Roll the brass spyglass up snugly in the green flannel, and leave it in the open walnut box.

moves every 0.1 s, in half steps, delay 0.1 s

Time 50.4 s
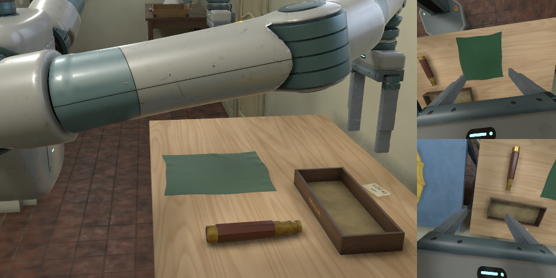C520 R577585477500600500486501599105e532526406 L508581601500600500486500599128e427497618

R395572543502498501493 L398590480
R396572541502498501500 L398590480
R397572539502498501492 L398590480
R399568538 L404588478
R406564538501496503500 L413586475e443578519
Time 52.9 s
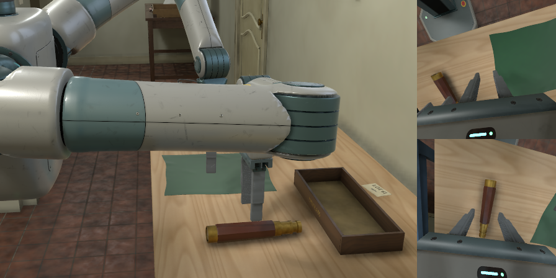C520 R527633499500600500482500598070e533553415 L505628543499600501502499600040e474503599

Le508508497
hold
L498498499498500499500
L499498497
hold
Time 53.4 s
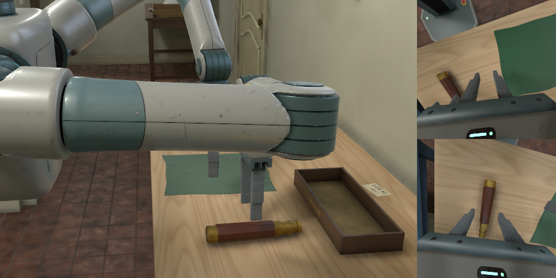C520 R527633499500600500482500598070e533553415 L506628540500600500504500600040e478503596

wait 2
R496498499
R495496496 L496496499
hold
L497496497
hold
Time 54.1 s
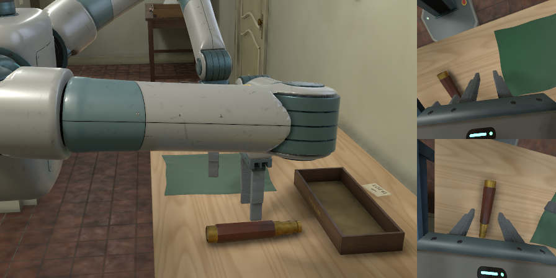C520 R526633499500600500482500598070e533553415 L506628540500600500504500600040e478503596

hold
hold
R498524499
R498550499
R498568499e496538509
R498568499
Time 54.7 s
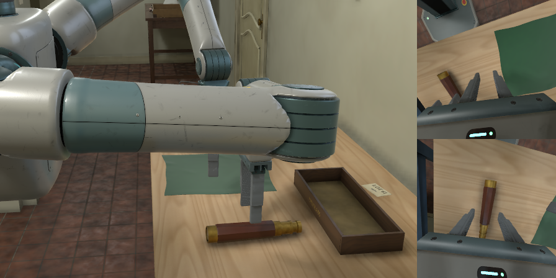C520 R526636499500600500482500598070e533555415 L506627539500600500504500600040e478503596

R498556499
R498544499
R496528499
hold
hold
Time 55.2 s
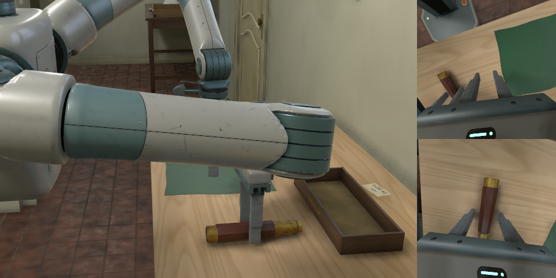C520 R526648499500600500482500598070e532561416 L506627539500600500504500600040e478503596

R499500497500500500460
R499498497500500500460
R499498497500500500460
R498498499500500500461
hold
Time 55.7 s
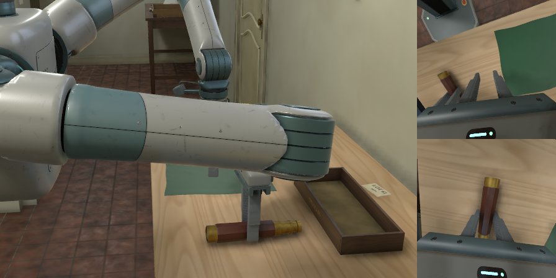C520 R526648499500600500482500598039e532561416 L506627539500600500504500600040e478503596

hold
R498464499
R497428497
R495400485500504500500
R488398470500508500500
R477424444500516500500
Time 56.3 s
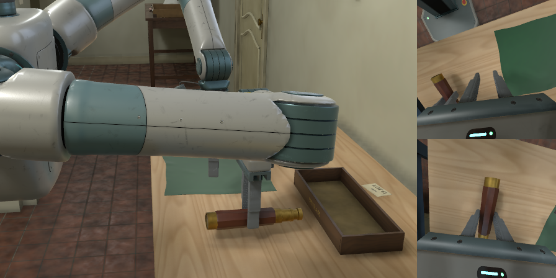C520 R526638498500600500483500599039e533556415 L506628540500600500504500600040e478503596

R467454420500524500500
R462482404500530500500
R460496403499532502500
R472500429499524502500
R481500460 L498498499
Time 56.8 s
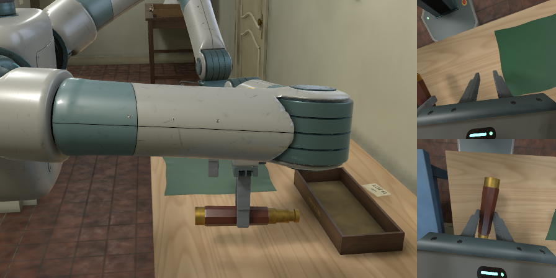C520 R520631482500600500501500600039e533550401 L506627539500600500504500600040e478503596

hold
R497498497
hold
hold
B500502500
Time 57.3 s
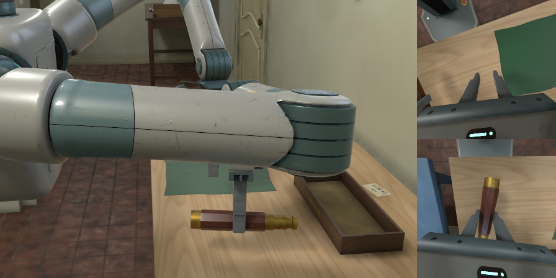C520 R519631479500600500504500600039e533551396 L506627540500600500504500600040e478503596

B501509501
B502519503
B503529505
B504539507
B504548508
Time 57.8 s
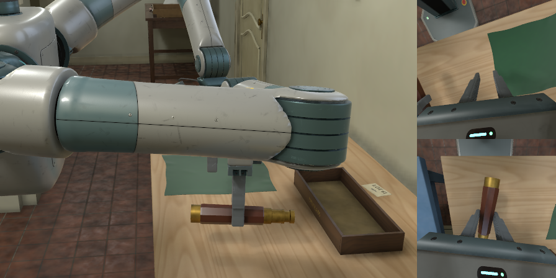C520 R518631488499600500503500600039e533551404 L505627548500600500503500600040e477503603

B505555509
B505561510
B506566511
B506570512
B507571512
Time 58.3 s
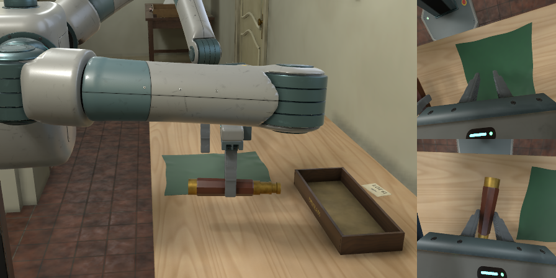C520 R516631523500600500500500600039e534551438 L501627583500600500500500600040e470503635

B506572512
B506571512
B506568512
B506564511
B505558510
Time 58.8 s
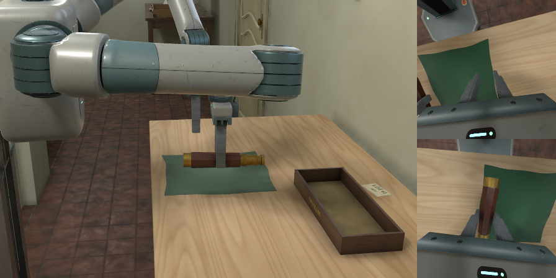C520 R511631565500600500495500600039e533551480 L493627625500600499495501600040e461503675

B505552509
B504544508
B504535506
B503525504
B502515503
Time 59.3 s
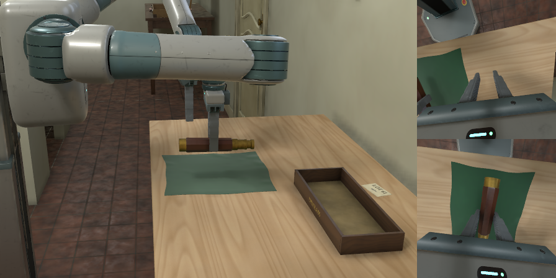C520 R507631592500600500493500600039e531551509 L488628651500600499492501600040e453503702

hold
hold
hold
hold
hold
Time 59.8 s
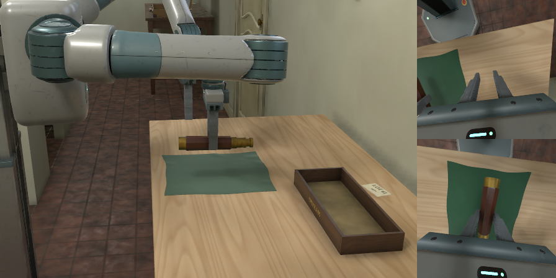C520 R507631594500600500492500600039e531551514 L487627652500600500492500600040e452503706

hold
hold
hold
hold
R499526504
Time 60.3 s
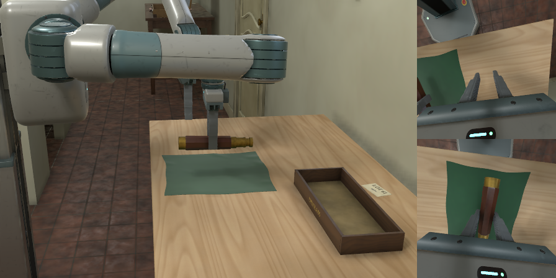C520 R506631595500600500492500600039e531551514 L487627653500600500492500600040e452503706

R499556513
R499578514501498498500
R500576511
R499560504
R498544499
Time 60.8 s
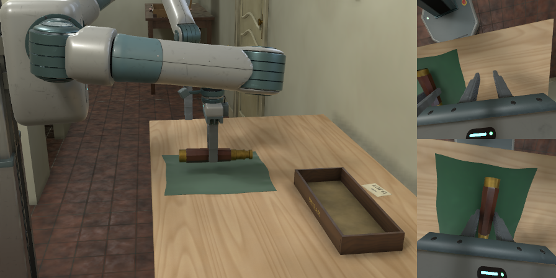C520 R507643597500600500492500600039e530558517 L487628653500600500492500600040e452503706

R498524499
hold
hold
hold
hold
R497498497500500500517 L467494530500498500500
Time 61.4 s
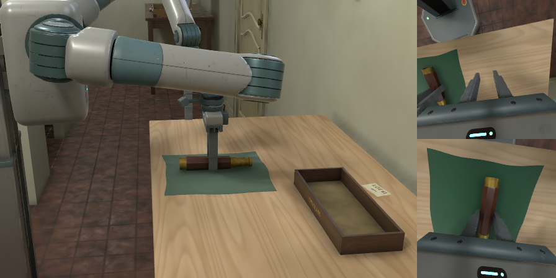C520 R507648597500600500491500600039e530562517 L487627653500600500492500600040e452503706

R499490497 L437488562500494500500
R500454500 L410484589500492500500
R506414507500500500495 L402484597500492500500
R533406526 L400484598502492501500e341520578
R564426544498500499491 L402484597502492501500e331534570
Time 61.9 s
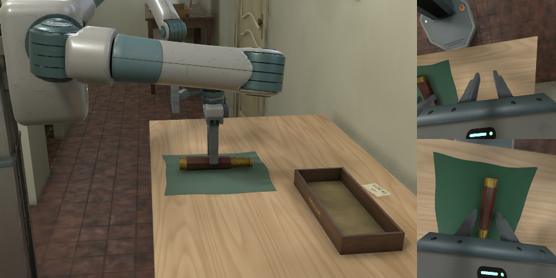C520 R507640598500600500491500600051e530559517 L473625667500600499488501599040e434504716

R588460562 L406484592502492501500
R595484569497500501494 L410486589502492501500
R585496563498500499500 L421488577
R570502553498500499500 L436488561e370570525
R552504542 L450490547503496503500e398572518
